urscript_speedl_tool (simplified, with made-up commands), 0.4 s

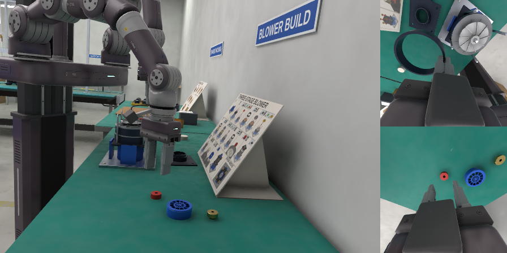R -61 242 702, -1 100 0, 79 0 -62, 45. L -136 116 1060, 1 100 1, -92 1 -39, 5. Base. Camera 326, 2 18 98, 100 -9 0

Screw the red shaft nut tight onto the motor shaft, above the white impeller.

right: speedl(in_tool([-0.001, 0.000, 0.000, 0.00, 0.00, 0.00]), a=5)
right: rq_move(132)
left: speedl(in_tool([0.066, 0.214, -0.028, -0.01, 0.01, 0.52]), a=5)
left: rq_move(254)
set_base([0.000, 0.000, 0.000])
